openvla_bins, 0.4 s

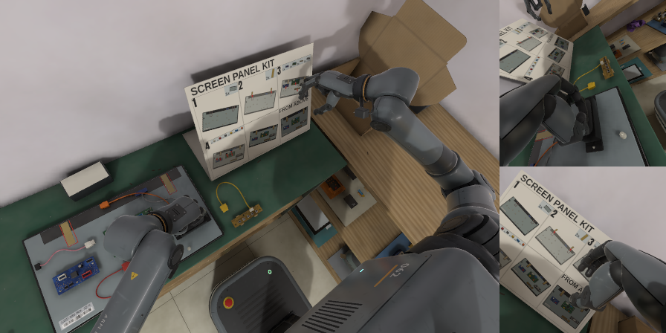R 175 -182 710, -37 33 87, -61 -79 4, 42, tips 16 18 124, 26 76 124, 6 76 125, -13 41 66. L -157 149 667, -11 40 91, -64 67 -37, 0, tips 17 -39 107, 24 -50 108, 6 -44 68, -13 -41 61. Base. Camera 733, 18 -42 -89

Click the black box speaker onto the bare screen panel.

128 128 128 128 128 128 110 128 128 128 128 128 128 128 128 128 128 128 128 127 128 130 128 128 128 1 128 128 128 128 128 128 128 128 128 128 128 128 128 128 128
